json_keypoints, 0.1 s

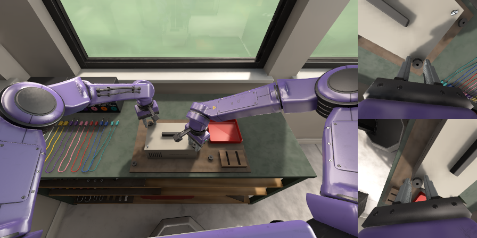R 444 -111 130, 0 0 -100, 82 57 0, 34. L 586 88 131, 0 0 -100, -29 96 0, 34. Base. Head -6 52. Camera 125 -8 727, 62 -6 -78, -10 -100 0
{"right": {"points": [444.1, -110.7, 249.8, 421.9, -126.1, 129.8, 466.5, -95.3, 129.8]}, "left": {"points": [586.3, 88.0, 250.7, 578.3, 114.4, 130.9, 594.0, 62.5, 130.6]}, "base": [0.0, 0.0, 0.000], "head": [-0.100, 0.900]}

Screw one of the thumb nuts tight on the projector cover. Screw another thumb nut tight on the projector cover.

{"right": {"points": [444.3, -110.8, 250.6, 434.9, -136.2, 130.6, 453.8, -85.3, 130.6]}, "left": {"points": [586.7, 88.1, 250.6, 565.0, 105.1, 130.7, 607.7, 71.7, 130.5]}}
